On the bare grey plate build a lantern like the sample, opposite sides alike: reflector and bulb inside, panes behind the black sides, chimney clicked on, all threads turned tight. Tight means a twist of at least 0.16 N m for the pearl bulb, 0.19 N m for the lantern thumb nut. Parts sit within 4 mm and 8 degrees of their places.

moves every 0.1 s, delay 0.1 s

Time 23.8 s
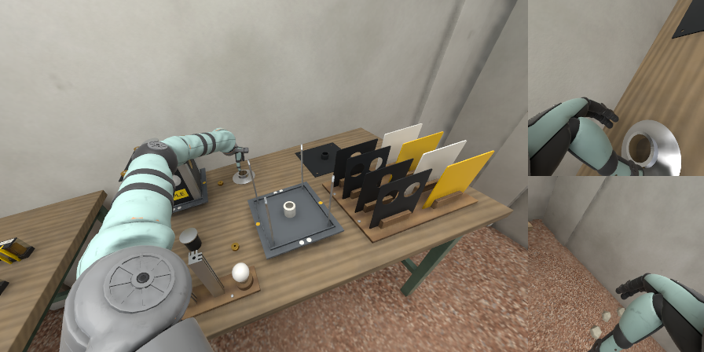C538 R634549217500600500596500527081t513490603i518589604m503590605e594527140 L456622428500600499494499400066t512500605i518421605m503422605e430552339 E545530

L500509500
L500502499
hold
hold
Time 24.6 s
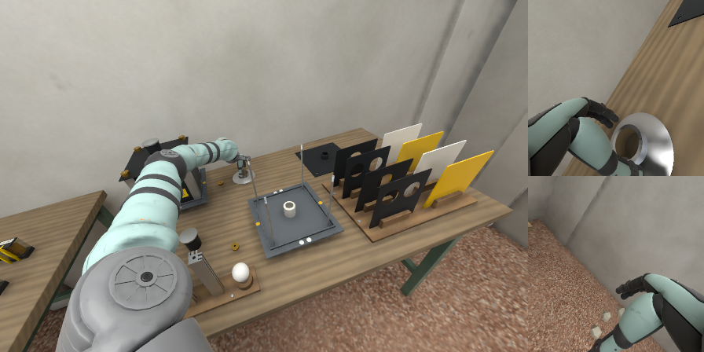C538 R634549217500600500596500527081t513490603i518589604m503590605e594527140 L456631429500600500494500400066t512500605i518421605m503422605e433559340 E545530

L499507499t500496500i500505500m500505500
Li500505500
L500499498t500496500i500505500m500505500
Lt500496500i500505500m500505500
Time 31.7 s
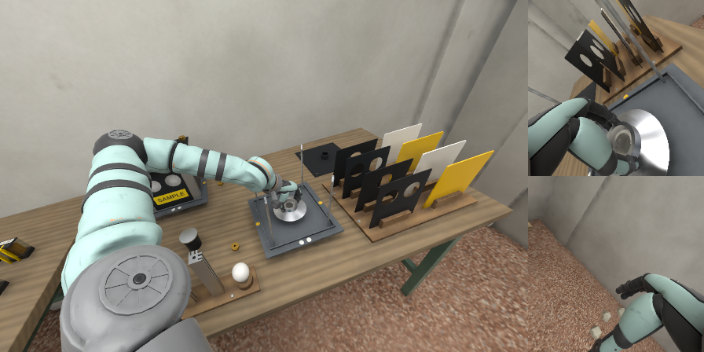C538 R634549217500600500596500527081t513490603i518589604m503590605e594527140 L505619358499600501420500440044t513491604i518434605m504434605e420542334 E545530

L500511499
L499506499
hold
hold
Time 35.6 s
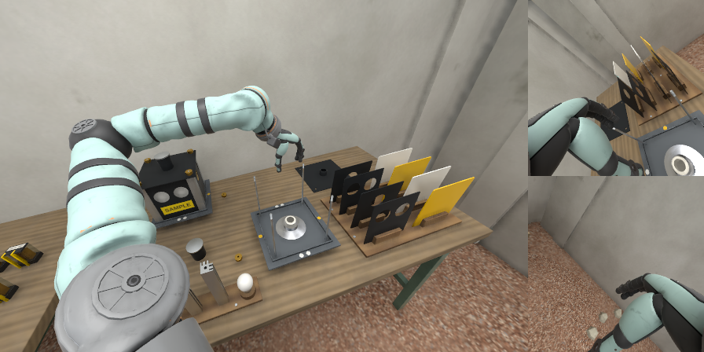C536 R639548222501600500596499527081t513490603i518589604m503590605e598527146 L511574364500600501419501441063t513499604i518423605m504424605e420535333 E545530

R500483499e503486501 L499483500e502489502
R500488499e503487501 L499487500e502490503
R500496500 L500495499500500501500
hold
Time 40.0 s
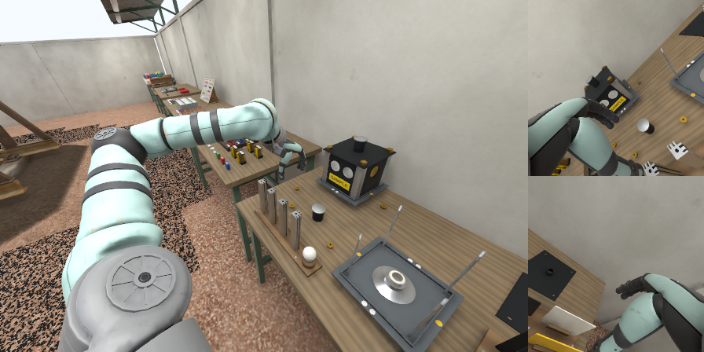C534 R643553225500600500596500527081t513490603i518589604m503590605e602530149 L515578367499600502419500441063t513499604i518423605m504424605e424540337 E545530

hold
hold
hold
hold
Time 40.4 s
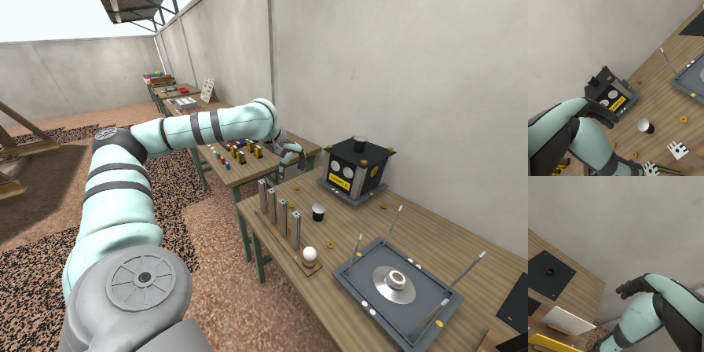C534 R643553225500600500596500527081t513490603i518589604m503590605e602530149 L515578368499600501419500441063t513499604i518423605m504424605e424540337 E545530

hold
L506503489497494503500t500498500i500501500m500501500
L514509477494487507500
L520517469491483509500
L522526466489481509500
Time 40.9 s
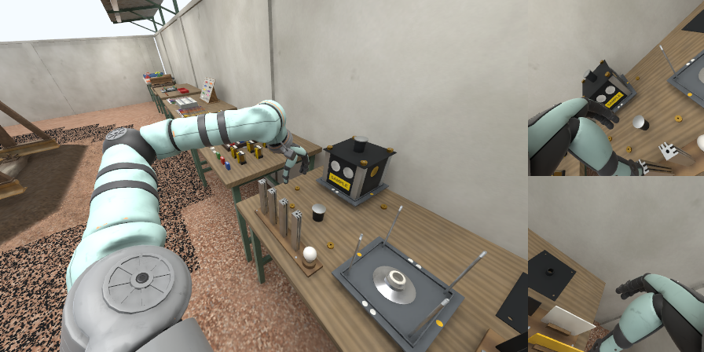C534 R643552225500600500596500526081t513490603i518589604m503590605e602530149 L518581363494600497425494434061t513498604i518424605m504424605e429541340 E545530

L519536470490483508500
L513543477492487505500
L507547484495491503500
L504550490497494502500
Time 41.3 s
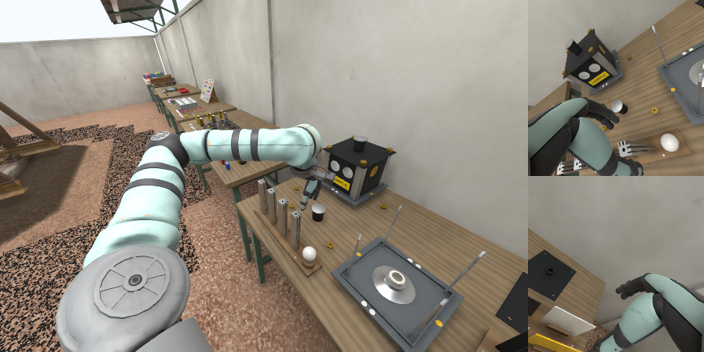C534 R643553225500600500596500526081t513490603i518589604m503590605e601529149 L525596350486597480445475420060t513497604i518424605m504425605e443548346 E545530

L503552493497496501500
L502552494498497500500
L501551496499498500500
L501547497499498500500
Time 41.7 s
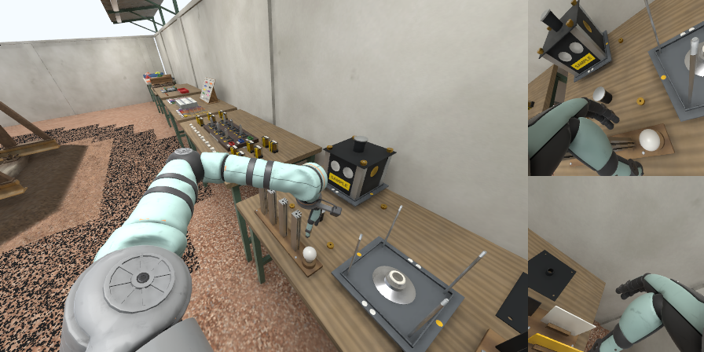C534 R643553225500600500596500527081t513490603i518589604m503590605e602529149 L527619346485595474452470418060t513497604i518424605m504425605e449559348 E545530

L500536498
L499524498
L499511499
hold
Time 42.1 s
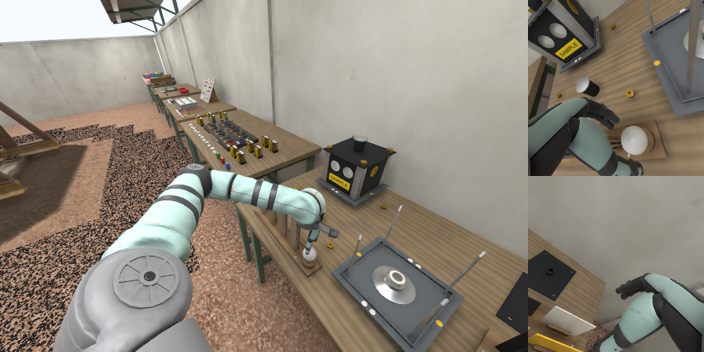C534 R643553225500600500596500527081t513490603i518589604m503590605e602529149 L528636345485595473454469417060t513497604i518424605m504425605e451569347 E545530

hold
hold
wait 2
L499498501
hold
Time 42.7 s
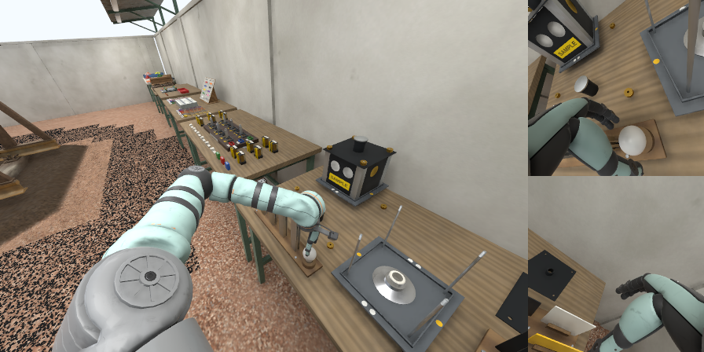C534 R643553225500600500596500527081t513490603i518589604m503590605e602529149 L528637345485595473453469417060t513497604i518424605m504425605e451570347 E545530

hold
hold
L499510499
L499520499
L499521499
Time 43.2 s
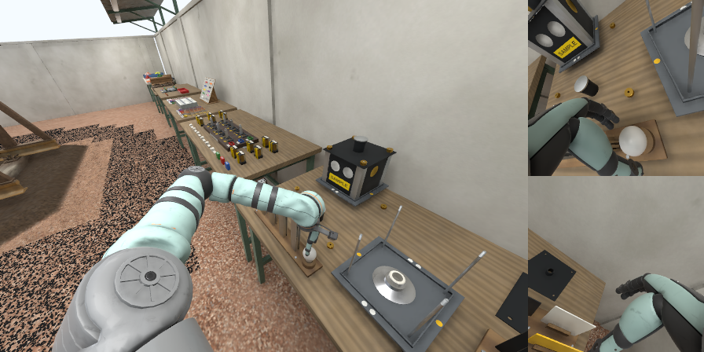C534 R643553225500600500596500527081t513490603i518589604m503590605e602530149 L528639345485595473454469417060t513497604i518424605m504425605e451571346 E545530

L499517499t500497500i500502500m500503500
L499510500t500494500i500504500m500505500
Li500504500m500505500
Lt500495500i500504500m500505500
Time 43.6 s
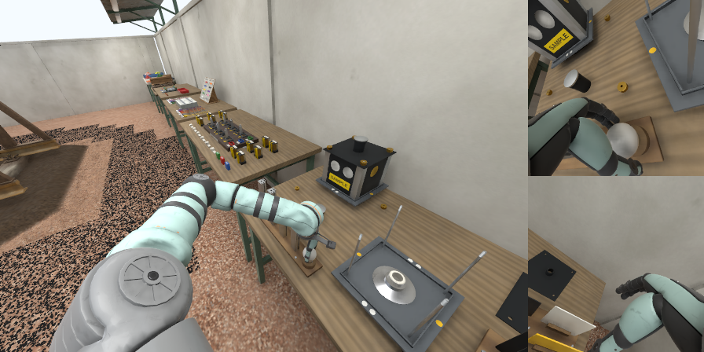C534 R643553225500600500596500527081t513490603i518589604m503590605e602529149 L528647345485595473453469417056t513495604i518426605m504427605e452575345 E545530

Lt500495500i500505500m500505500
Lt499495500m500505500
Li500505500m500505500
Lt500496500i500505500m500505500
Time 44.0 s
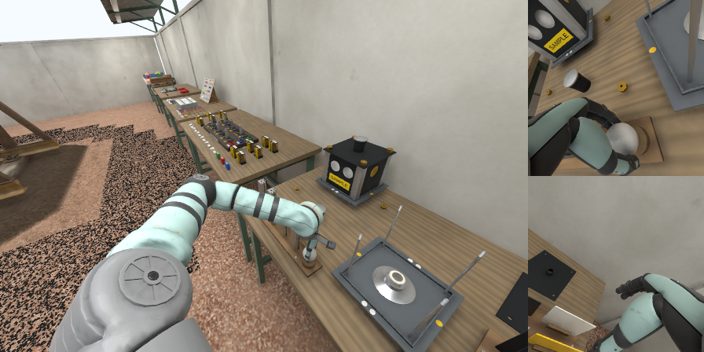C534 R643553225500600500596500527081t513490603i518589604m503590605e602529149 L528647345485595473453469417046t513489604i518431605m504432605e452576345 E545530

Lt500496500i500505500m500505500
L499499499t500501500i500505500m500500499
Lt500496499i500502499m500501499
Lt501489499i500505499m500503499
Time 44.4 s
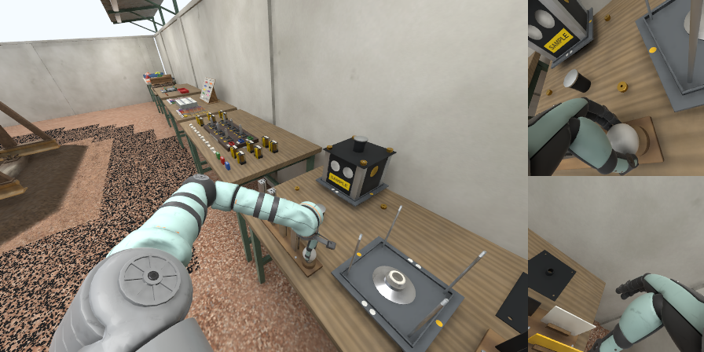C534 R643553225500600500596500527081t513490603i518589604m503590605e602529149 L528647345485595473453469417040t513488605i518435606m504436606e452576345 E545530

L499497500t501482497i500509498m500506499
L499487500
L500474499t501483497i499511498m500507498
L501462498
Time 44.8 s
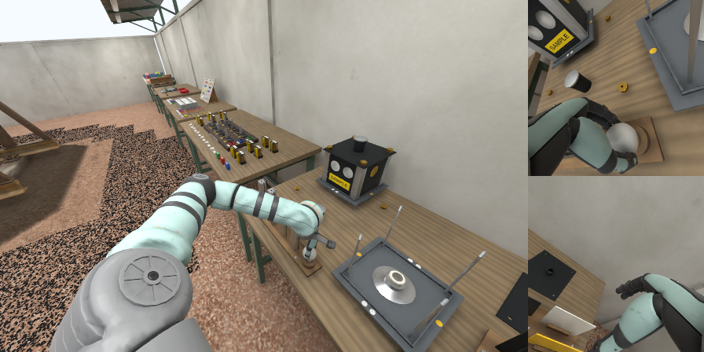C534 R643553225500600500596500527081t513490603i518589604m503590605e602529149 L528645345485595473453469417037t513486604i518436605m503436605e451574346 E545530

L503453498t501484497
L505449498
L506449497
L506450497
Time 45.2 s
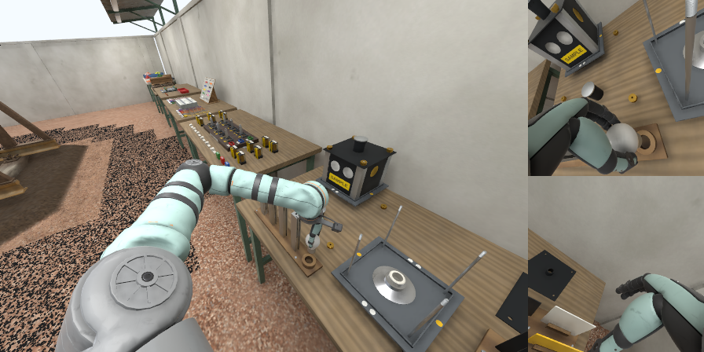C534 R643553225500600500596500526081t513490603i518589604m503590605e602529149 L529626345486595473453470417037t513486604i517436605m503436605e451564347 E545530

L506450497
L506450496
L507450496
L513453494
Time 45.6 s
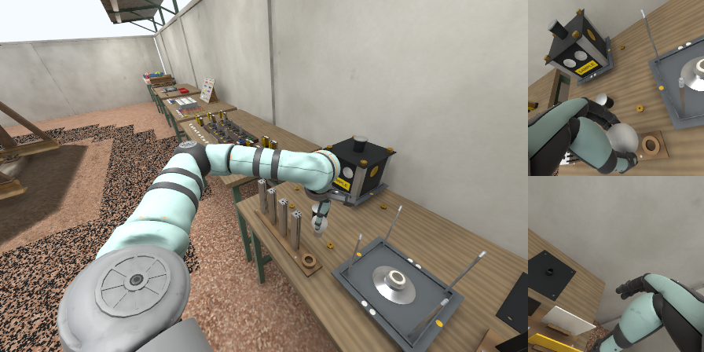C534 R643553225500600500596500526081t513490603i518589604m503590605e602529149 L532605343485595473453470417037t513486604i517436605m503436605e453552348 E545530

L521458491
L529470488
L534481486
L529490487
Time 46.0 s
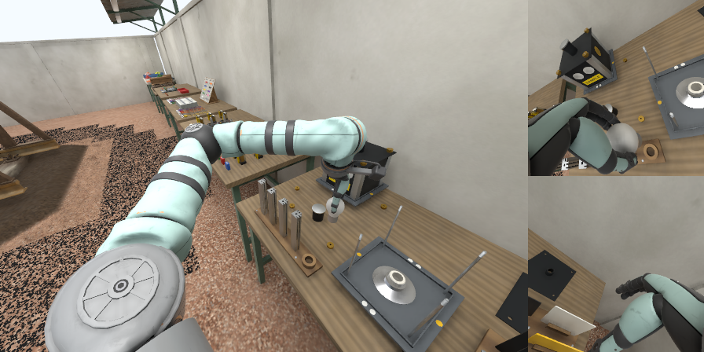C534 R643553225500600500596500526081t513490603i518589604m503590605e602530149 L542587340485595473454469417037t513486604i517436605m503436605e464543348 E545530

L519496491
L508499496
hold
hold
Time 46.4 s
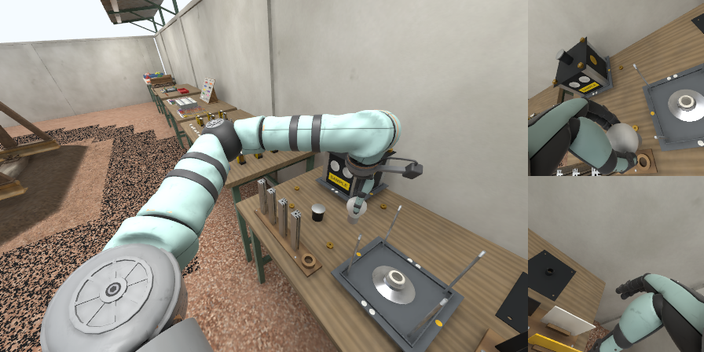C534 R643553225500600500596500527081t513490603i518589604m503590605e601529149 L551585336485595473454469417037t513486604i517436605m503436605e473542346 E545530

hold
hold
hold
L499498499t500484497 E492502
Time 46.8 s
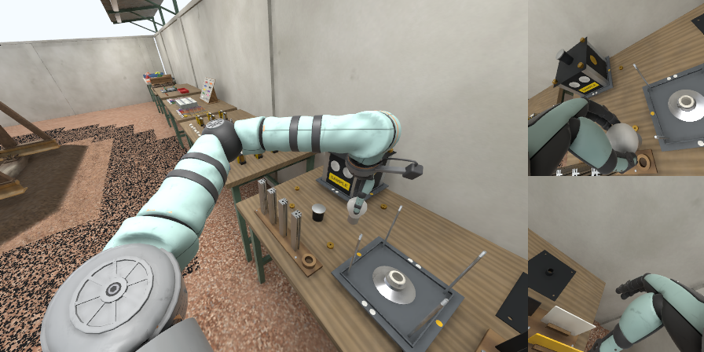C534 R643553225500600500596500527081t513490603i518589604m503590605e602529149 L551585336485595473454469417037t513486604i517436605m503436605e473542346 E545530

E469509
E436517
E404525
E384530
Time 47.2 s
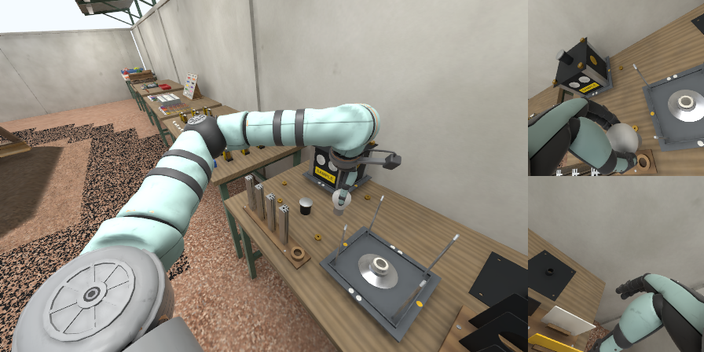C536 R643552235500600500594500533081t513490603i518589604m503590605e607529156 L543585339487595472459469414037t512486604i517436605m503436605e465541344 E541532

E381531
E395528
E426520
hold
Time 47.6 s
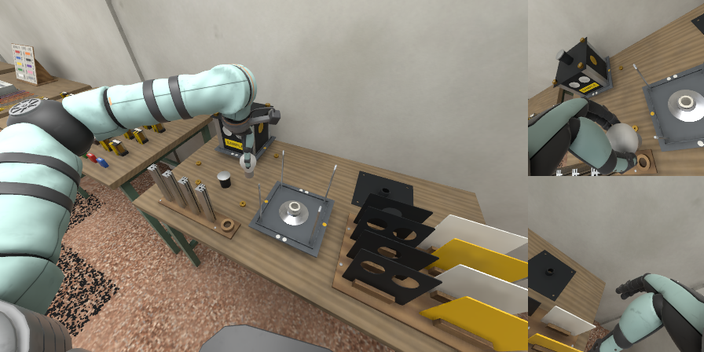C544 R624549302500600500568500573081t513490603i518589604m503590605e628526215 L487582348501595469504469405037t512486604i517436605m503436605e416539317 E513539

hold
hold
hold
hold
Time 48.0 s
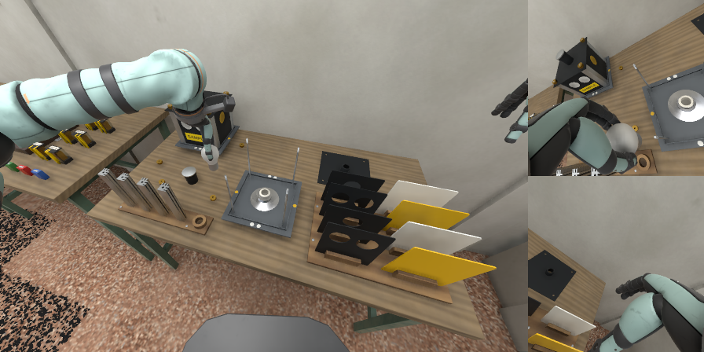C548 R607548325500600500553500585081t513490603i518589604m503590605e628525241 L465581344507595470522469407037t512486604i517436605m503436605e401537300 E502542

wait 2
L512499504500498500500
L526499510500495500500
L538499514500493500500
L547498517500492499500
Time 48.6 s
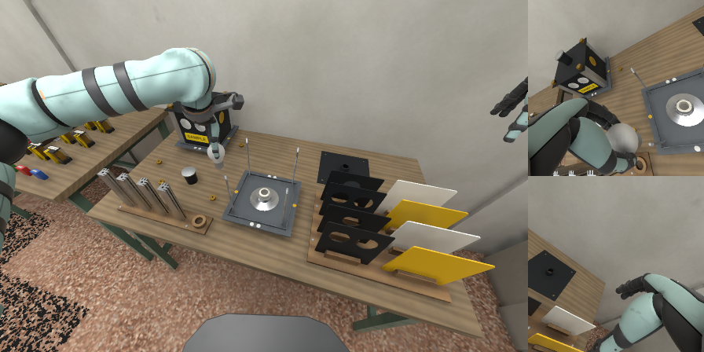C548 R607548325500600500553500585081t513490603i518589604m503590605e629525241 L469581346508595470524469408037t512486604i517436605m503436605e407537303 E502542

L550499518500491499500
L548502517501491499500e554504514
L539512513501493499500
L528525509501495499500
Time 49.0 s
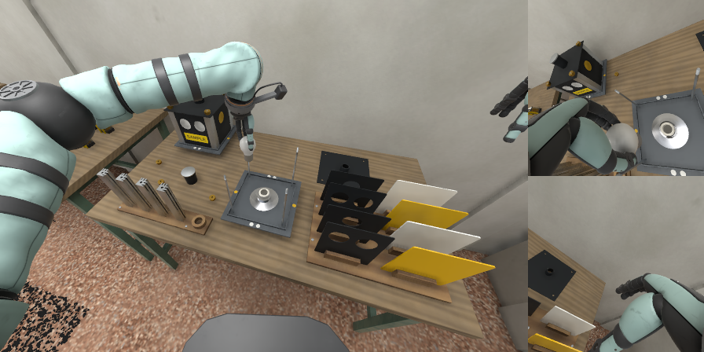C548 R607548325500600500553500585081t513490603i518589604m503590605e628525241 L491582355512595470536468413037t512486604i517436605m503436605e428536310 E502542

L514539505501497499500
L504549502
L499552500
L499551498
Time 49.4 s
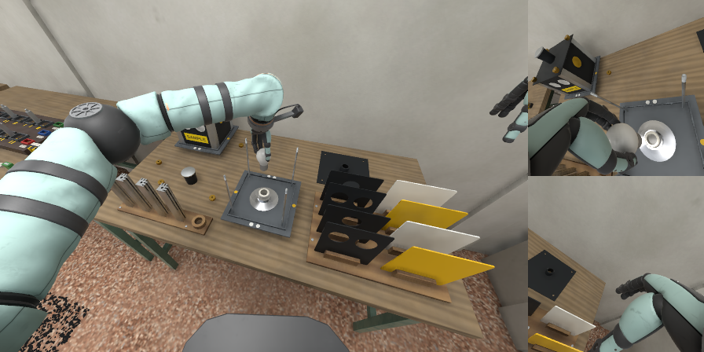C548 R607548325500600500553500585081t513490603i518589604m503590605e628525241 L499598358514595471541468414037t512486604i517436605m503436605e437546312 E502542

L499544498
L499535499
L499526498
L499519498
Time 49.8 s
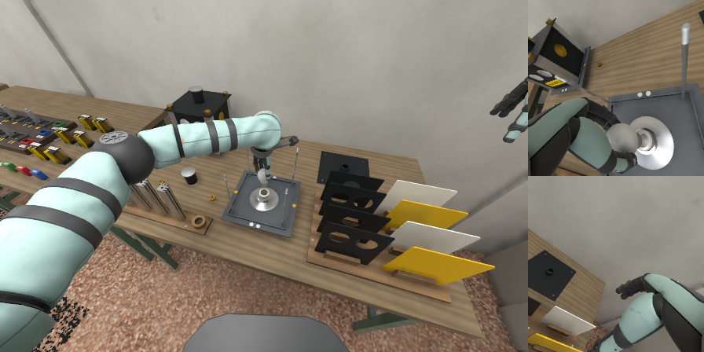C548 R607548325500600500553500585081t513490603i518589604m503590605e628525241 L500616358514595471541468414037t512486604i517436605m503436605e438558311 E502542

L499510499
hold
hold
hold
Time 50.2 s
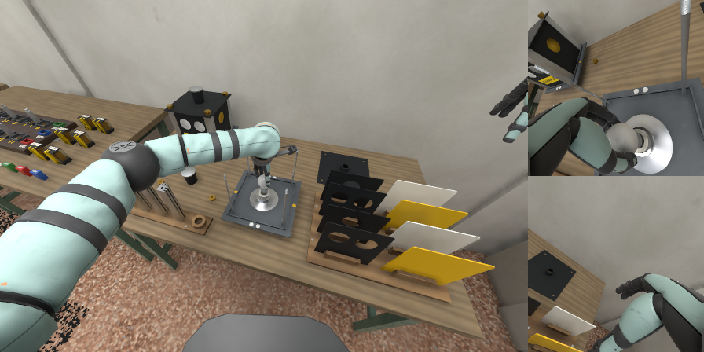C548 R607548325500600500553500585081t513490603i518589604m503590605e628525241 L500624358515595472540468414037t512486604i517436605m503436605e439561311 E502542

hold
hold
L498498498
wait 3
L499502499
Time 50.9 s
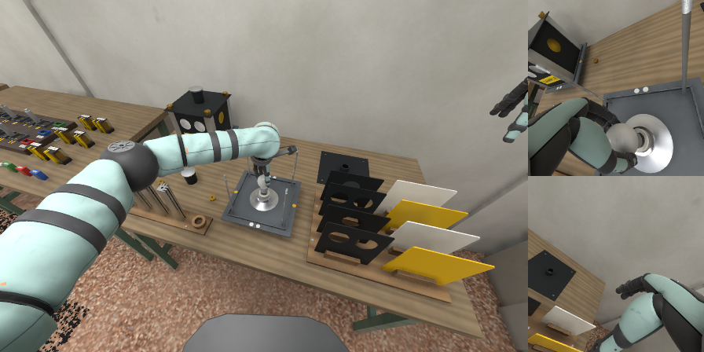C548 R607548325500600500553500585081t513490603i518589604m503590605e628525241 L499623358515595472540468414037t512486604i517436605m503436605e439561311 E502542

L499505499
L499506499
L499506499
L499506499
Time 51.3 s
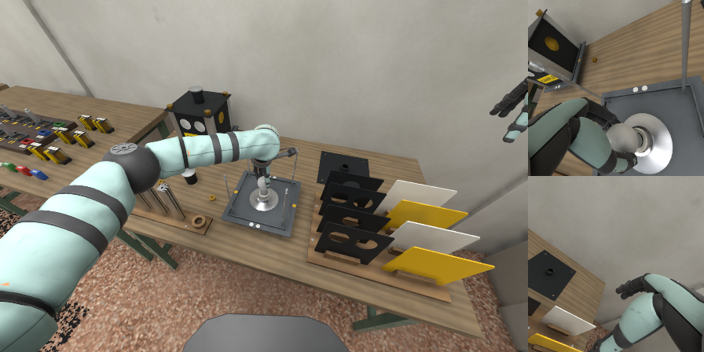C548 R607548325500600500553500585081t513490603i518589604m503590605e628525241 L499625358515595472541468414037t512486604i517436605m503436605e439563311 E502542

L499505499
hold
L499499499501500500500
hold
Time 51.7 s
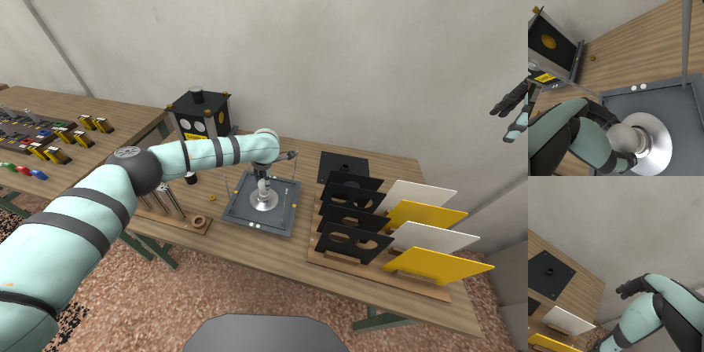C548 R607548325500600500553500585081t513490603i518589604m503590605e628525241 L499628358515595472540468414037t512486604i517436605m503436605e439564311 E502542

hold
L498501498
L499503499500504500500
L500501499500523500500
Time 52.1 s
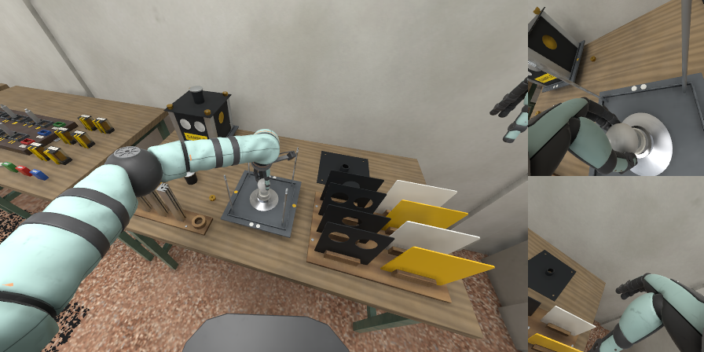C548 R607548325500600500553500585081t513490603i518589604m503590605e628525241 L499629358515595472541469414037t512486604i517436605m503436605e439564311 E502542

L501500499500544499500t499483497i500510499
L501500499500553499500
L501500498500555500500
L501500498500556500500
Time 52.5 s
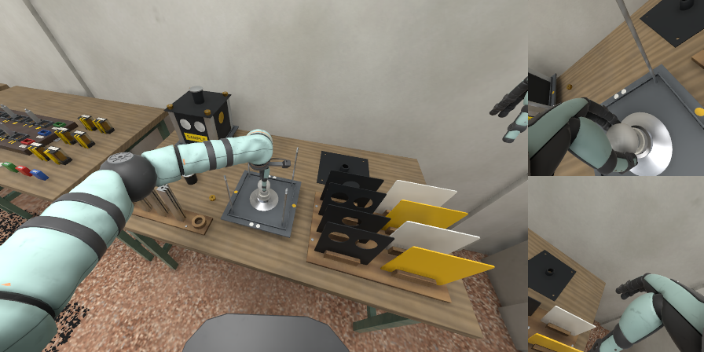C548 R607548325500600500553500585081t513490603i518589604m503590605e628525241 L500629358502595468500468405037t513486604i517437605m503437605e435568310 E502542

L501500497500556500500
L500500497500555500500
L500500497500555500500
L499500496499556499500
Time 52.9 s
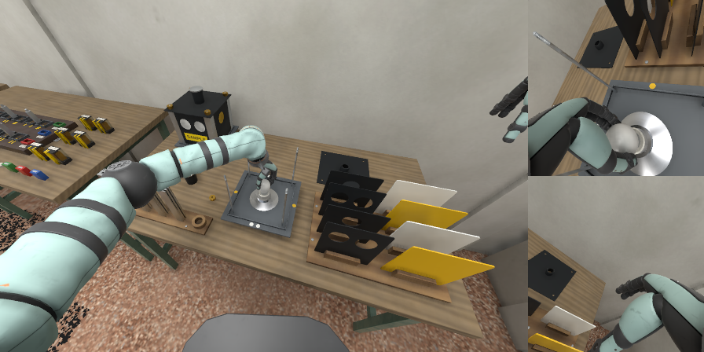C547 R607548325500600500553500585081t513490603i518589604m503590605e628525241 L500629357475595480424468444037t512486604i518437605m503437605e435571309 E502542

L499500496499556500500
L498500497500556500500
L498500496500556500500
L498500496500556500500
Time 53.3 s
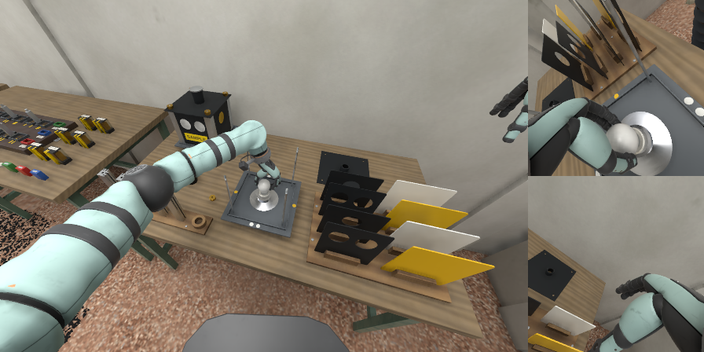C547 R607548325500600500553500585081t513490603i518589604m503590605e628525241 L500630357469595505407468519037t512486604i518437605m503437605e444573308 E502542

L497499497500555500500
L497499497500555500500
L496500498500556501500
L496499498500556501500
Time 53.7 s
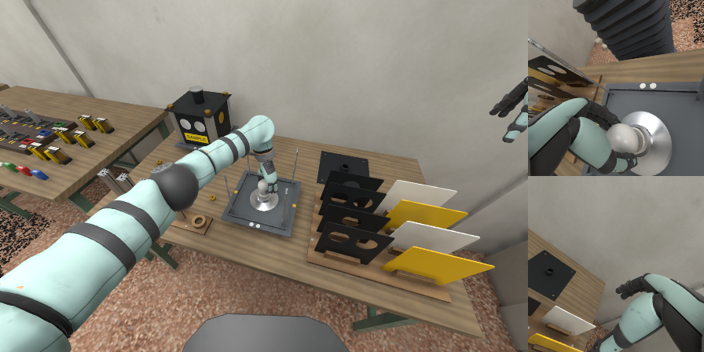C547 R607548325500600500553500585081t513490603i518589604m503590605e628525241 L499630357483595526451469582037t512486604i518437606m503437605e458571307 E502542

L496499498500556500500
L496500499500556500500
L496500499501555500500
L497499500501555500500e485507504
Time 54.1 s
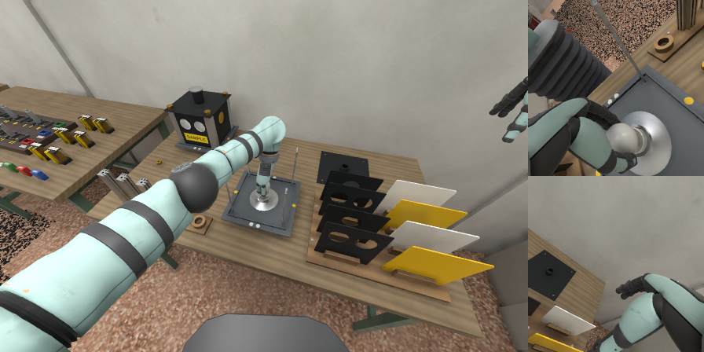C547 R607548325500600500553500585081t513490603i518589604m503590605e628525242 L499630357508595530528469591037t512486604i518436606m503437605e466569305 E502542

L497499500500556501500
L498500500500556501500
L498500501500552500500
L498499500500532499500
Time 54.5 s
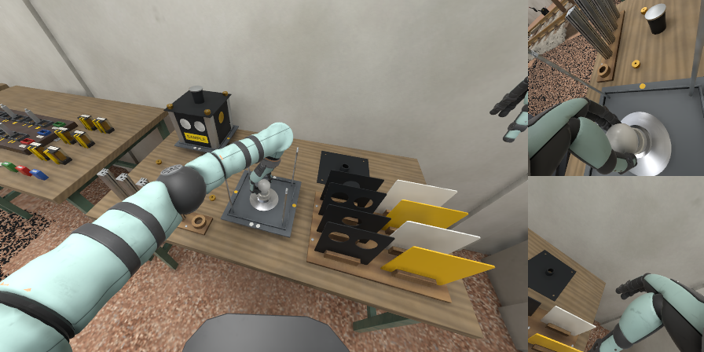C548 R607548325500600500553500585081t513490603i518589604m503590605e628525241 L499630357527595515586469540037t512486604i518437606m503437605e458572306 E502542

L499499499500511500500
L499499498500502500500
hold
hold
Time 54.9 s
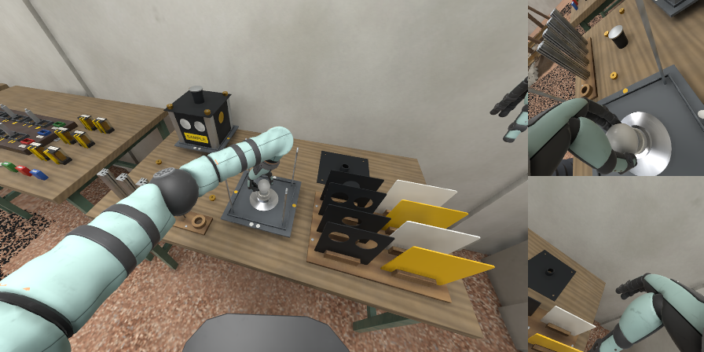C548 R607548325500600500553500585081t513490603i518589604m503590605e628525241 L499630357531595506594469514037t512486604i518437606m503437605e455574307 E502542

Lt501487498i499507499m501505500
L499498498t500496500i500502500m500502500
Lt500501500i500499500m500499500
L499498498500496500500t500501500i500499500
L499498498499477500500t500501500i500498500m500498500
L500498497499457500500t500502500i500498500m500497500
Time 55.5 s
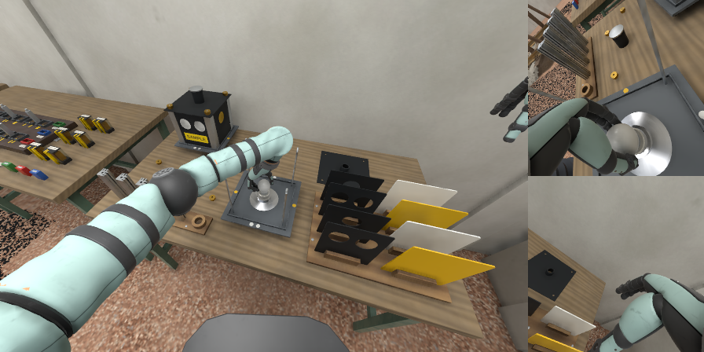C548 R607548325500600500553500585081t513490603i518589604m503590605e628525241 L499630357530595507594469516041t512488605i518435606m503436605e455574306 E502542

L500497497499447500500t500505500i500494500m500494500
L500498496500446500500t500506500i500492500m500492500
L500498496500445500500t501505500i500494500m500494500
L500498497500445500500t501502500
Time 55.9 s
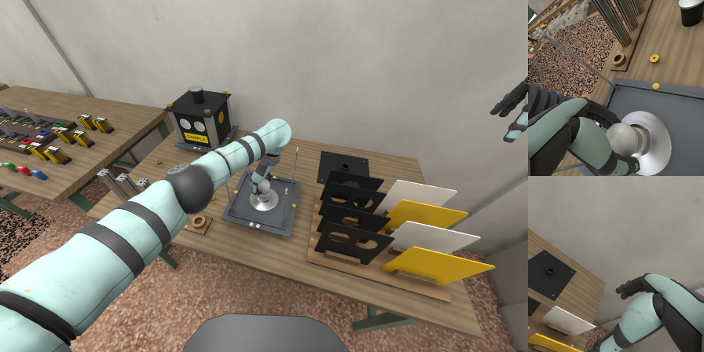C548 R607548325500600500553500585081t513490603i518589604m503590605e628525241 L499629357521595522566469569047t512491605i518431606m503431605e464570305 E502542

L500498496501446500500
L501498496501446500500
L499498498500445500500e472506507
L499498499500445500500
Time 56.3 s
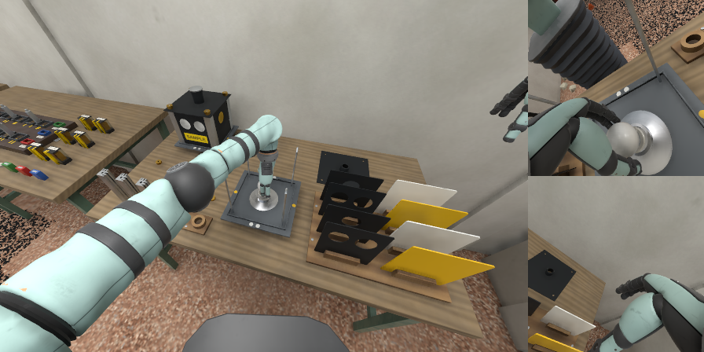C548 R607548325500600500553500585081t513490603i518589604m503590605e628525241 L499630357494595531484469594055t513494605i518427606m503427605e463569306 E502542

L500499499500446499500
L500499499500446499500
L500499499500446499500
L499499500501445500500
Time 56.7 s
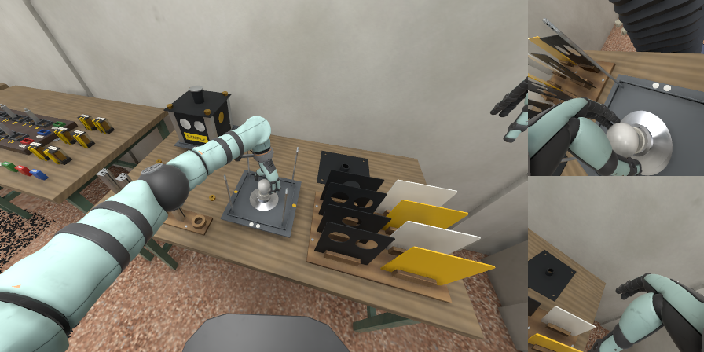C548 R607548325500600500553500585081t513490603i518589604m503590605e628525241 L500629357473595516420469551055t513494605i518427606m503427605e449573308 E502542

L499498501501445500500e474498501
L499499501500446499500
L499499501500446499500
L498499500500445499500
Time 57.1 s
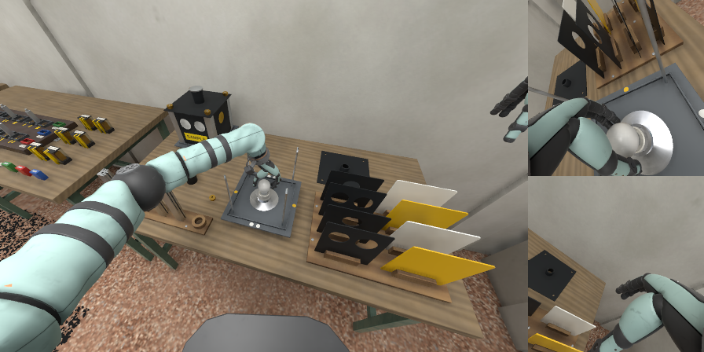C548 R607548325500600500553500585081t513490603i518589604m503590605e628525241 L500630357469595492409468475055t513494605i518427606m503427605e437573308 E502542

L498498500500445499500
L498498500500445499500
L497498500500445500500
L497499500500445500500
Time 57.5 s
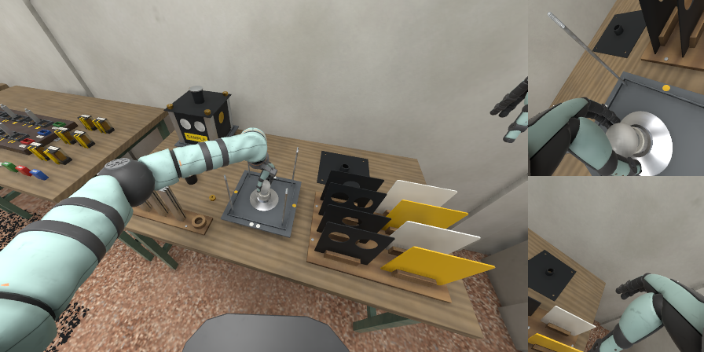C548 R607548325500600500553500585081t513490603i518589604m503590605e628525241 L500630357483595474448469420055t513494605i518427606m503427605e434569309 E502542

L497498500500445500500
L497498499500445500500t500498500i500501500m500503500e519490503
L497499498501445500500t500495500i500503500m500505500
L497499498501449500500
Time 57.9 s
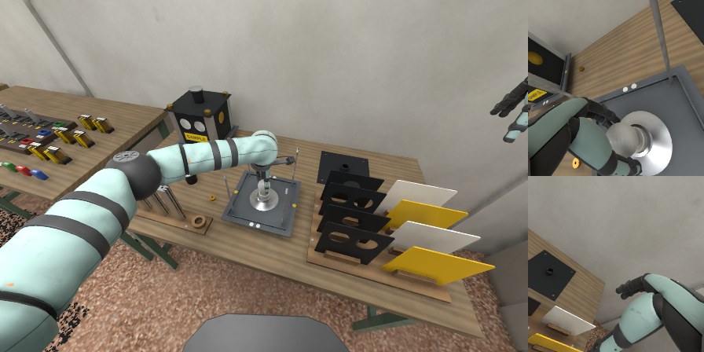C548 R607548325500600500553500585081t513490603i518589604m503590605e628525241 L499630357511595470534468411055t513494605i518427606m503427605e439566310 E502542

L498498499500467500500t500496500i500503500m500505500
Lt500496500i500504500m500505500
Lt500496500i500504500m500505500
L499499498500504500500t500496500i500504500m500505500
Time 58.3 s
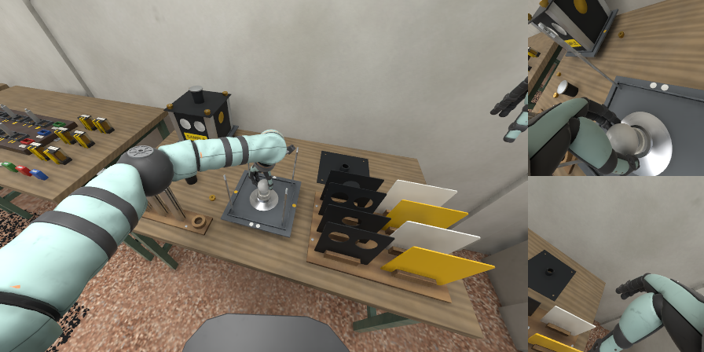C548 R607548325500600500553500585081t513490603i518589604m503590605e628525241 L499630358523595480572469438046t513490605i518430606m503433605e445564311 E502542

L500499499500523500500t500501500i500506500m500502500
L501499500500544500500m500499500
L501498499500553499500m500499500
L501498498500555499500t500493499i500504499m500503499
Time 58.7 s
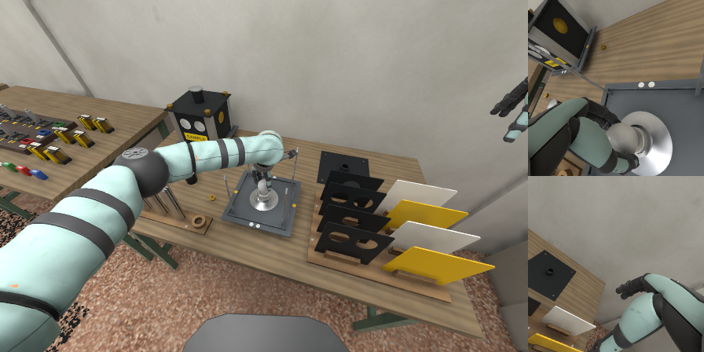C548 R607548325500600500553500585081t513490603i518589604m503590605e628525241 L499630358515595473547469417041t513489605i518435606m503436605e441565310 E502542

L502498498500556499500t500486498i500508498m500506499
L502499498500555500500t501484498i500511498m500506499
L502499497501555500500t500487498i500510498
L501498497500555499500t501486498m501505499
